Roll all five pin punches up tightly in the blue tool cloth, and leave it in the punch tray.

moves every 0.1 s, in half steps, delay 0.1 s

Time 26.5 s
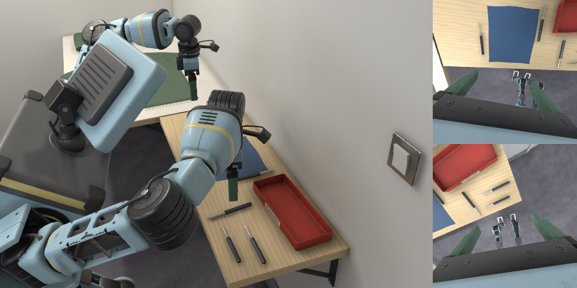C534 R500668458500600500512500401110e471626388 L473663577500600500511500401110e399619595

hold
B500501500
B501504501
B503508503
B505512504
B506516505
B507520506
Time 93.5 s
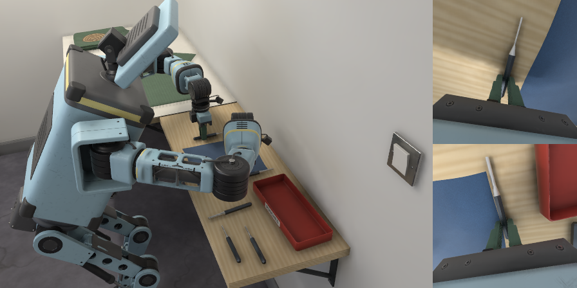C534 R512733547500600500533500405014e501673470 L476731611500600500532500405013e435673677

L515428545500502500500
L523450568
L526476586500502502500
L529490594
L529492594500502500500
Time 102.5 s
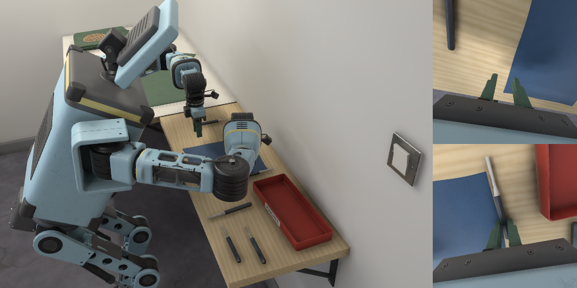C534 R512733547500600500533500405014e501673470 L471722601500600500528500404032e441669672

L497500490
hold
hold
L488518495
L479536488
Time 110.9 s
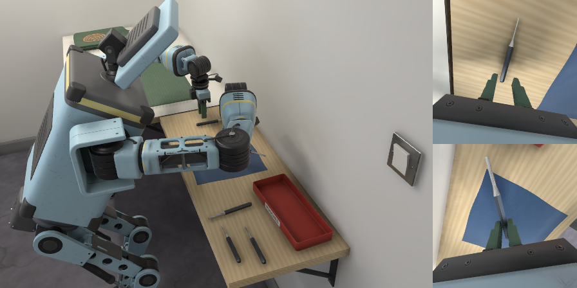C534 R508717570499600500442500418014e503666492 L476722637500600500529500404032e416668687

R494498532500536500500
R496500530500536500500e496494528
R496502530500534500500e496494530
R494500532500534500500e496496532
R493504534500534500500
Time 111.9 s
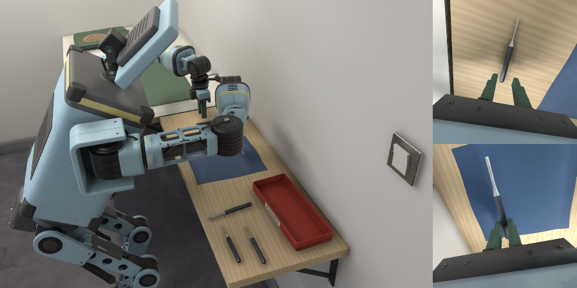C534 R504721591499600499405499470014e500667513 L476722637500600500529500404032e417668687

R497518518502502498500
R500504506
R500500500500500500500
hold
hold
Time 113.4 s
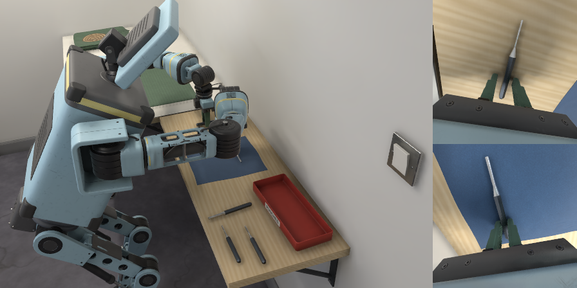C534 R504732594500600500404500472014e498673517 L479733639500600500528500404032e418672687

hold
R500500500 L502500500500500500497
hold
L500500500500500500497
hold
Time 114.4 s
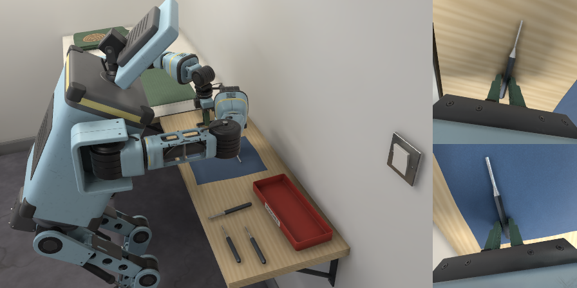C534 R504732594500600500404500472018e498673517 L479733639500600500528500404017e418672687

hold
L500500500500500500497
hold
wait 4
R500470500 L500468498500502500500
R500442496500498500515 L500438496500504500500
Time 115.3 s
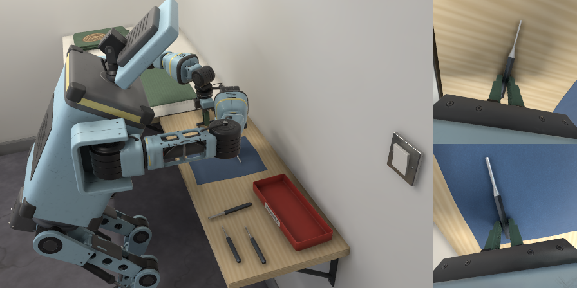C534 R504732594500600500404499472018e498673517 L479733639499600500528500404013e418672687

R500430478500488500500 L505432486500516498500
R501438460500476500500 L508444475500528500500
R502460448500468500500 L513462467500534500500e527478488
R502484444500466500500 L513480467500536500500
R502496442500464500500 L512490469500538500500
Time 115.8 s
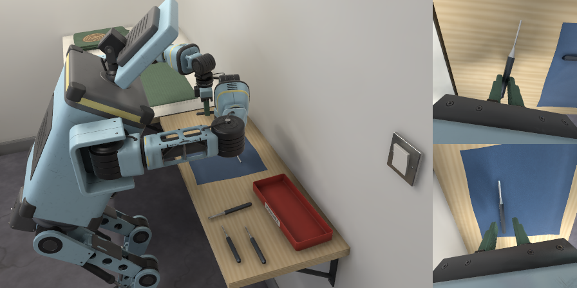C534 R504717585500600500411500454033e501666509 L481718634500600500506500400013e422667685

R500500442498464502500 L512496469500536500500
R500500442498466502500 L513498467500536500500
R500500442500466500500e506496444 L513500467500538500500
R502500442500464500500e503494438 L513500467500538500500
R500500442500464500500 L513500467500536500500
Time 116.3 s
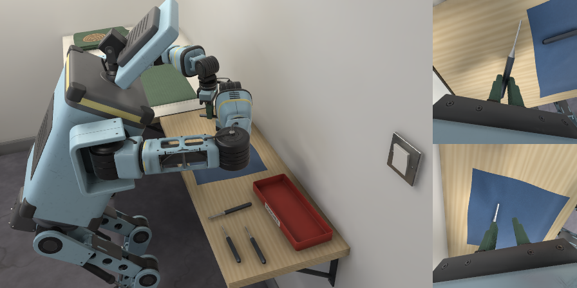C534 R504717569500600500431500427033e503666493 L485718625500600500470500404013e430666681

R500500442500466500500 L513500467500536500500
R500504442498466502500 L510502469500536500500
R502500442498464502500 L512498469500536500500
R500500442500464500500 L513498467500536500500
R500498442500466500500 L513498467500536500500
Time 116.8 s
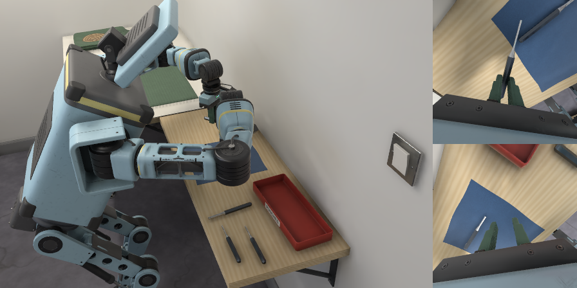C534 R505717553500600500460500409033e503666478 L488717616500600500439500420013e437666675

R502498442500466500500 L513498467500536498500
R502500442500466500500 L513500467498536498500e521494482
R500500442498464500500e484494445 L513500467498538500500
R500500442498464500500 L513502465500538500500
R500498442500466502500 L513506461500536500500
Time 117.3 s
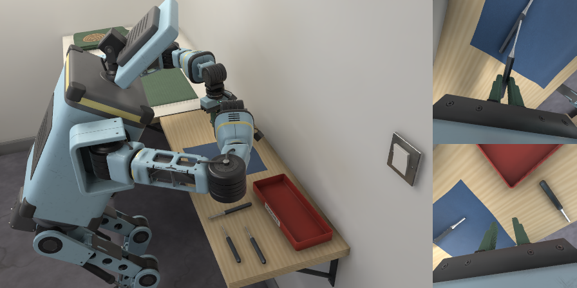C534 R505717537500600500492500400033e499666462 L491717607500600499415500447013e444666670

R500500442500466502500 L518514453500536500500
R502500442500464500500 L520522447500534500500
R503502440500464500500 L518530453500522500500
R501504436498466500500 L513530463
R501510430498468500500 L508520479500502498500
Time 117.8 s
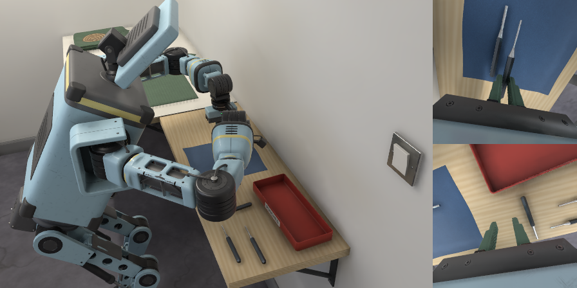C534 R505717521500600500526500403033e492667446 L496723594500600500404500472013e452669660

R501516428500474500500 L502506494
R500518442500484500500e462500451 L500500500500500500500
R501516462
R501510482 L500498502
hold
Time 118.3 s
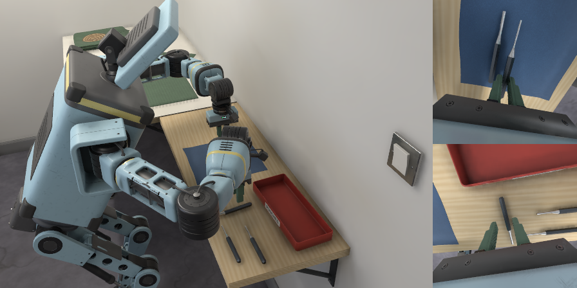C534 R506721506500600500541500409033e482668433 L496725592500600500404500472013e454671658

hold
hold
R506520500 L500514496
R512538501500498500500 L500528494e502508494
R510540501 L500528494
R506532502 L502522496
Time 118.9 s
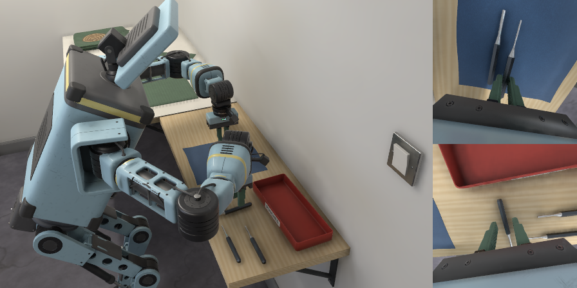C534 R507725506500600500541500409033e482669433 L496728592500600500404500472013e454672657

R500528500 L500520500
R498524500 L500516500
R500514500 L500510500
hold
R500500500
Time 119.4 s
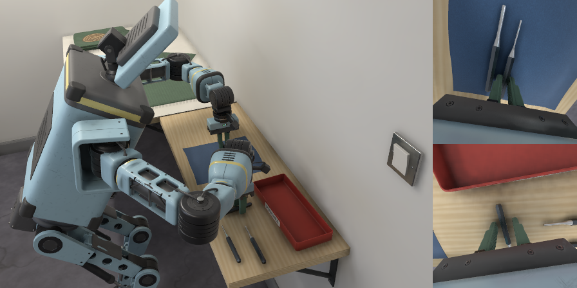C534 R507732506500600500541500409033e482672433 L496733591500600500404500472013e454674657

R498500500500500500497 L500500500500500500504
hold
R500500500500500500497
hold
R500500500500500500497
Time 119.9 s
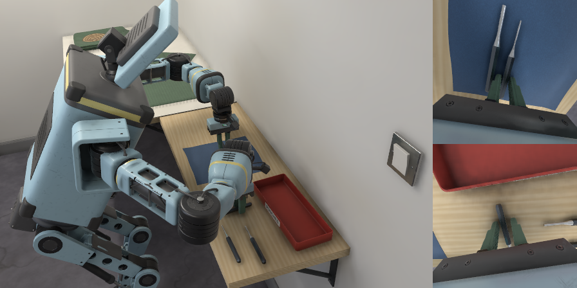C534 R507732506500600500542500409027e482672433 L497733591500600500404500472017e454674657

hold
R500500500500500500497
hold
R500500500500500500497
hold
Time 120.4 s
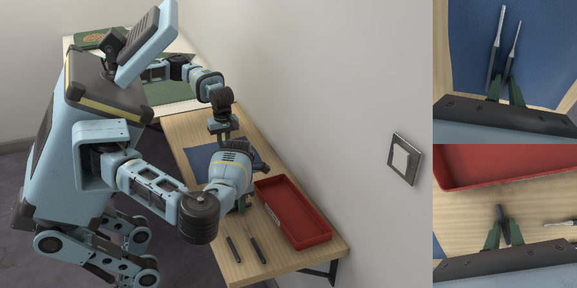C534 R507732506500600500542500409021e482672433 L497733591500600500404500472017e454674657

R500500500500500500497
hold
R500500500500500500497
hold
hold
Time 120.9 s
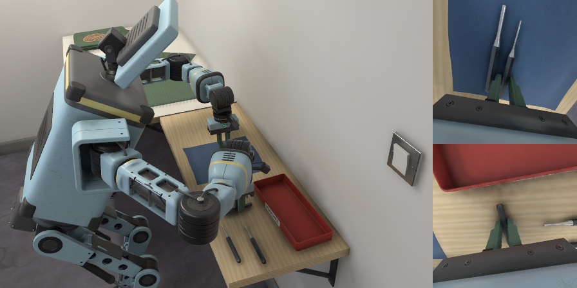C534 R507732506500600500542500409014e482672433 L497733591500600500404500472017e454674657

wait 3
R500468502 L500470500
R502438504500504500500 L498440504500498500521
R503430516500516500500 L497430518500488500500
R504442530500528500500 L495438534500476500500
R507462537500534500500 L497458544500468500500e480474529
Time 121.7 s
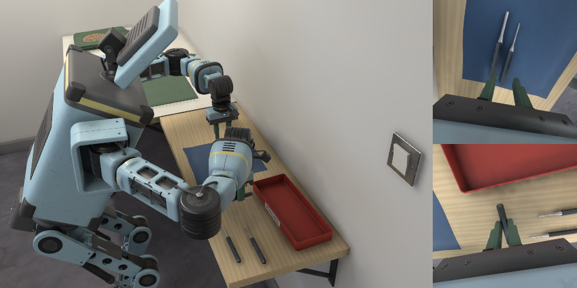C534 R508721508500600500534500406014e483669434 L496721594500600500406500466038e453669658

R507480539500536500500e526488534 L495480546500464500500e476482532
R505492538500538500500e525490536 L494492548500464502500
R505498540500538500500e525494538 L494496548500464502500
R507500541500538500500 L494498548500464500500
R507498539500536500500 L494498548500466500500
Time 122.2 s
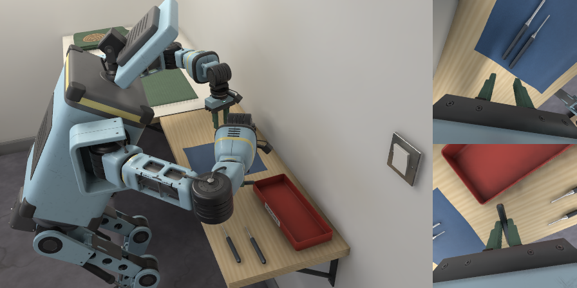C534 R509717519500600499499499400014e490666443 L495716607500600500423500437038e447665667

R505498538500536500500 L495496546500466500500
R505500538502536500500 L495498546500464500500
R505500538502538500500 L494498548500464500500
R505500538500538500500 L494498548500466500500
R505500538500536500500 L495496546500466500500
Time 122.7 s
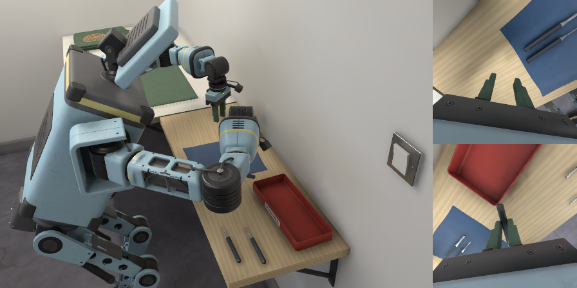C534 R511717530499600500464500407014e495666453 L493716620500600500448500415038e439666674

R505500538500536500500 L495496546500464500500
R507500539500538498500e513494537 L494498548500464500500e472492520
R505500538500538498500e513492539 L494498548500466500500
R505498540500536500500 L494496548500466500500
R505500538500536500500 L495496546500464502500
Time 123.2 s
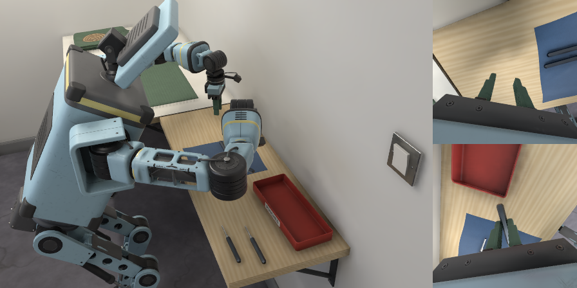C534 R512717540500600499434500425014e499666463 L492715633500600499479500402038e431665680

R505500538502538500500 L495496546500464500500
R505500540502538500500 L495498546500466500500
R507502543500536500500 L494498548500466500500
R507506545500536500500 L494498548500464500500
R508514553500536500500 L495498542502468500500
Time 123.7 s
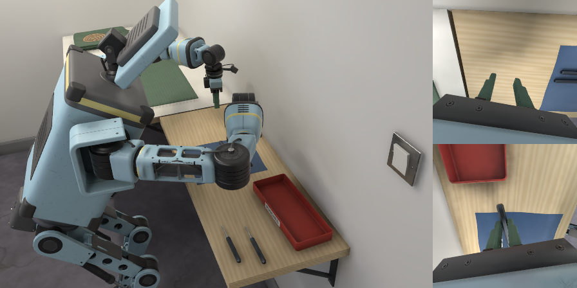C534 R514717552500600500412499453014e502666474 L491714646500600499513499401038e424665684

R508522559500534500500e506504559 L496498532502476500500
R508530553500522498500 L499498518500488500500
R507530541500510498500
R502520520
hold
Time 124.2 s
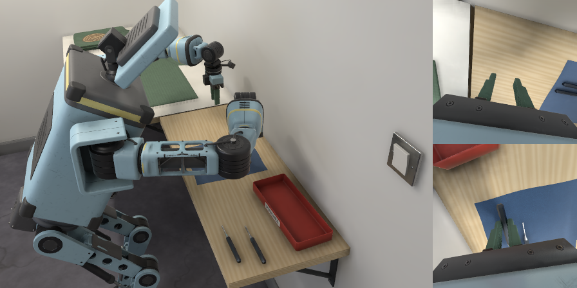C534 R516724565500600499404499473014e503669488 L490714651500600500527500404038e420665686

hold
R500498500
R500500502
R500512504
R500526504
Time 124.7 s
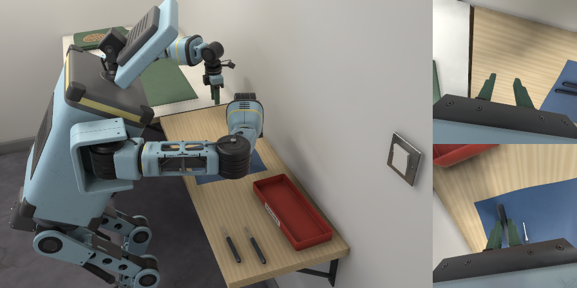C534 R516725565500600499404500472014e503669489 L490714651500600500527500404038e420665686

R500528502
R500522502
R500518500
R500516500
R500510500
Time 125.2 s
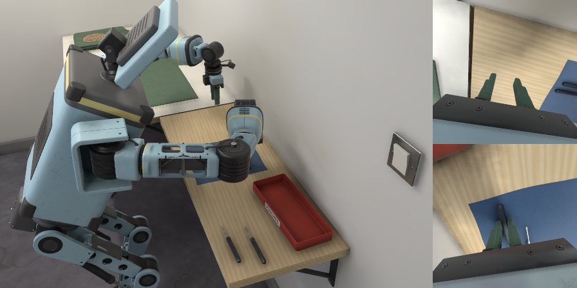C534 R516731566500600499404500472014e503673490 L490714651500600500527500404038e420665686

R500504500500500500504
hold
hold
hold
R500468500
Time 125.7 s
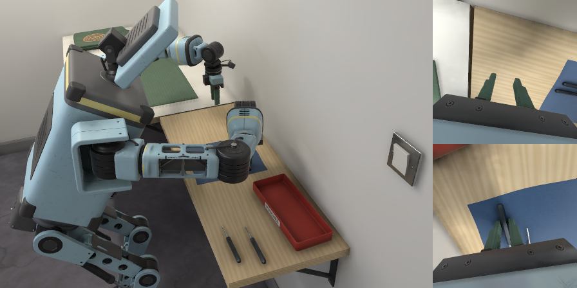C534 R516732566500600499404500472018e503674490 L490714651500600500527500404038e420665686

R498438494500500500515e503464492
R494428469e502458468
R491438439e499468438
R488462415e492482413
R485486401
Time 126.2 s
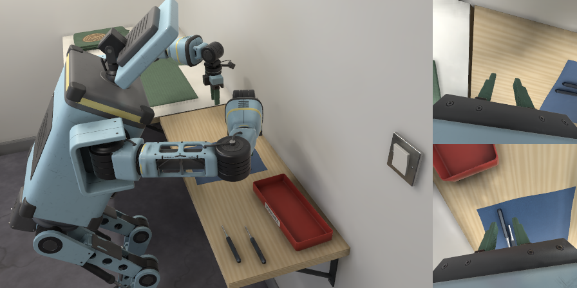C534 R515717557500600500404500472033e503666483 L490714651500600500527500404038e420665686

R484498394500498502500
R484500394
R484500394
R484500394e455496402
R484500394500498500500e447494404
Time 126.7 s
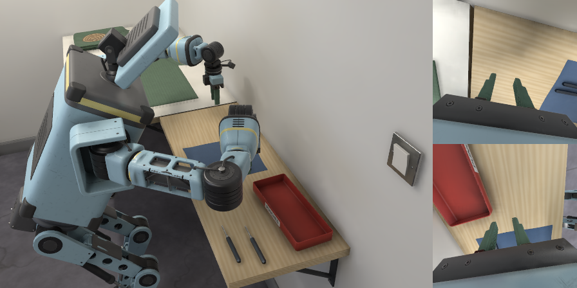C534 R510717528500600500404500471033e496667455 L490714651500600500527500404038e420665686

R484500396e441496409
R484500394
R486500395498498502500
R484500394
R484500394
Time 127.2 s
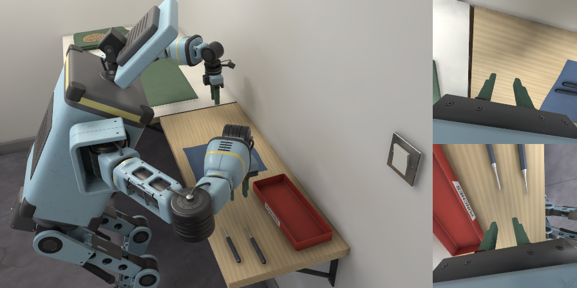C534 R506717499500600500405500470033e479666429 L490714651500600500527500404038e420665686

R484500394
R484502396500498500500
R485510401
R487516409
R491520431
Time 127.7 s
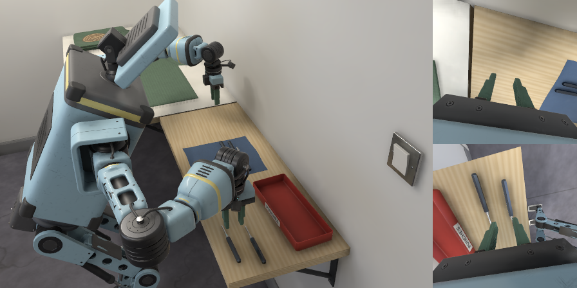C534 R502718471500600500405500469033e454665412 L490714651500600500527500404038e420665686

R495518458498500500500
R497510482
hold
R500500500
hold
R500504498
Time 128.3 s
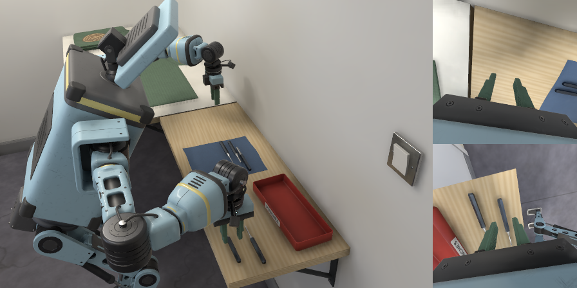C534 R501721463500600500405500469033e445665409 L490714651500600500527500404038e420665686

R502520494
R505536488
R505538490
R502532494
R500528498
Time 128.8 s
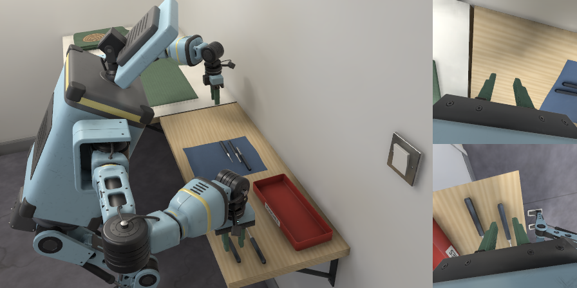C534 R501728461500600500405499469033e445665409 L490714651500600500527500404038e420665686

R500524500
R500516500
hold
hold
R500498500500500500497
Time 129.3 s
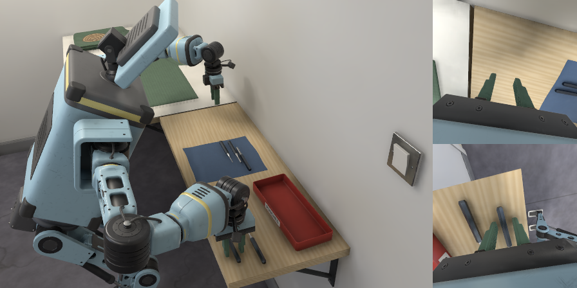C534 R502732460500600500405500469033e445666409 L490714651500600500527500404038e420665686

hold
R500500500500500500497
hold
R500500500500500500497
hold
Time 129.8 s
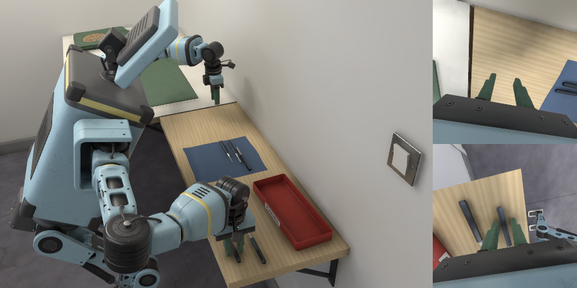C534 R502732460500600500405500469023e445666409 L490714651500600500527500404038e420665686

R500500500500500500497
hold
R500500500500500500497
hold
R500500500500500500497
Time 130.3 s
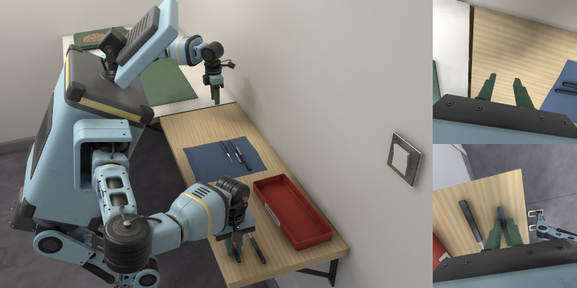C534 R502732460500600500405500469017e445666409 L490714651500600500527500404038e420665686

hold
R500500500500500500497
hold
hold
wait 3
R500470502
